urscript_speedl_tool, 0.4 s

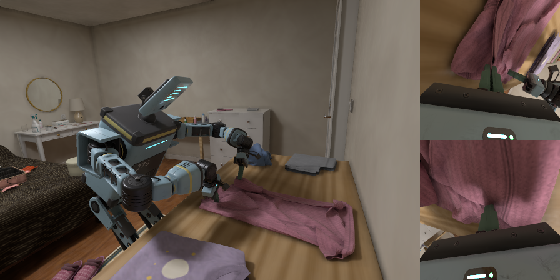R 8 535 1003, 20 90 39, -38 43 -82, 0. L 138 490 1148, -21 78 -59, -27 -63 -73, 3. Base. Camera 1333, -1 24 97, 100 4 0

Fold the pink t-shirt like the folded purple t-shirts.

speedl(in_tool([0.000, 0.000, 0.000, 0.00, 0.00, 0.00]), a=5) # right
rq_move(255) # right
speedl(in_tool([0.000, 0.000, 0.000, -0.10, 0.00, 0.00]), a=5) # left
rq_move(241) # left
set_base([0.000, 0.000, 0.000])
